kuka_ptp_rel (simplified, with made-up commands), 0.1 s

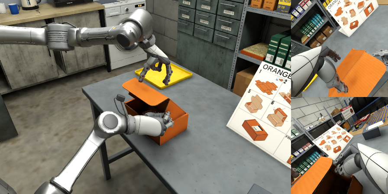R joints 15 19 -23 102 -28 -52 130, 725 -223 130, 81 47 -35, 50 -87 0, 0, tips 17 39 135, 28 54 136, 6 53 133, -11 46 60. L joints 80 8 -52 61 50 -91 54, 746 -97 216, -27 3 -96, -96 10 27, 90, tips 10 2 134, 26 -104 136, 7 -104 136, -11 -43 71. Torso joints 727. Base. Camera 352 -799 667, 38 75 -55, 89 -46 -3

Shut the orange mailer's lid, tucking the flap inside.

R: GRIP(0.5)
L: PTP_REL {A1 0.00, A2 -0.53, A3 -0.21, A4 -0.59, A5 -0.17, A6 0.37, A7 0.10}
